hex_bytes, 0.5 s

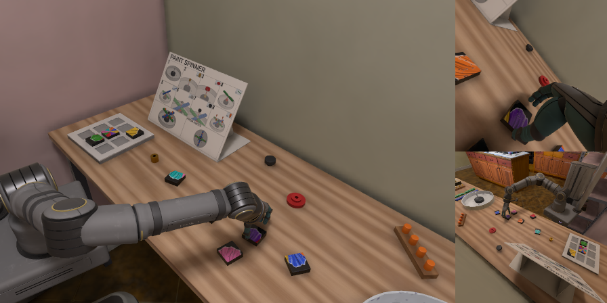R 87 677 580, 0 100 0, 61 0 79, 56, tips 13 5 104, 17 74 105, 4 73 105. Base. Camera 1556, 1 60 80, 100 -2 0

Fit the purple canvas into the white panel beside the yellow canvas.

8007FD89B8008008004BC800800800800800800800800800800800800
